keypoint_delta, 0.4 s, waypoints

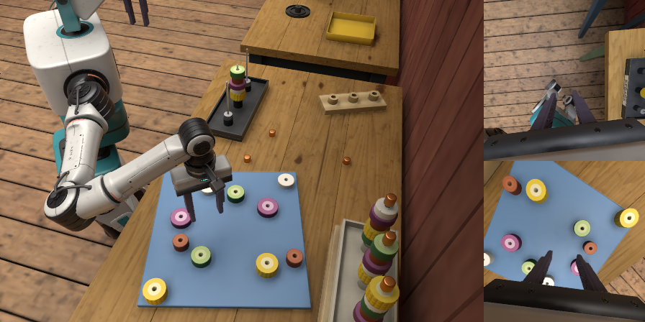R -90 772 547, 0 100 1, -93 0 -36, 60. L -362 630 1262, 1 100 0, 97 -1 -23, 40. Base. Camera 870, 0 73 68, 100 0 0

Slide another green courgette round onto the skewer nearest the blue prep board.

R488517420501499498501499498 L500500500 B500500500
